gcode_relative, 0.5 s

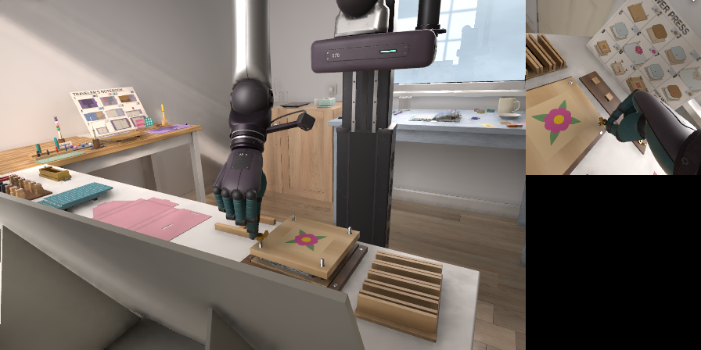R 549 -63 69, 0 0 -100, 97 26 0, 0, tips 15 40 124, 17 53 125, 6 45 63, -10 43 56, -22 42 51. Base. Camera 974 199 331, -83 -46 -31, -46 88 -6

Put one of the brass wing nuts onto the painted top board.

G91 G1 X1.4 Y-0.6 Z-2.4
